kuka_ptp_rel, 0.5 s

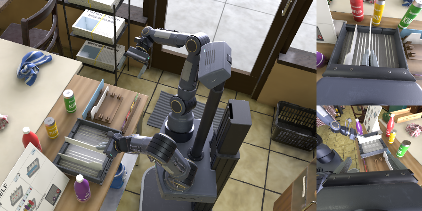R joints 40 -5 -2 105 44 89 66, 353 -295 1104, 39 80 -46, 89 -45 -3, 110. L joints -19 22 8 134 45 -33 130, 460 61 934, 77 -21 -60, -26 -97 0, 3. Torso joints 455. Base. Camera 247 911 2383, -3 -62 -79, -100 -5 8

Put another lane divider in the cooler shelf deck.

L: PTP_REL {A1 0.57, A2 2.25, A3 0.61, A4 0.35, A5 -1.82, A6 -2.37, A7 2.36}
L: GRIP(0.4)
